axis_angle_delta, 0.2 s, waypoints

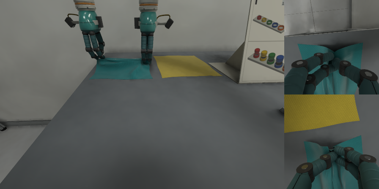R 599 -20 54, 0 -1 -100, -100 8 0, 0, tips 0 2 144, 12 13 145, -12 14 146. L 604 180 57, -1 0 -100, 100 -10 -1, 0, tips 0 9 141, 12 -4 143, -12 6 143. Base. Head 0 40. Camera 190 0 196, 77 0 -64, 0 -100 0

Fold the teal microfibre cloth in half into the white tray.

right position: 0.0 0.0 0.0; thumb: 0.0 1.1 -0.6; index: 0.0 -0.7 -0.3; middle: 0.0 -0.9 -0.4
left position: 0.1 0.0 -0.1; rotation: 0.00 0.01 1.00 0.6; gripper: 2.3; thumb: 0.0 1.7 0.3; index: 0.0 -2.1 0.3; middle: 0.0 -2.4 0.3
base: 0.0 0.0 0.0
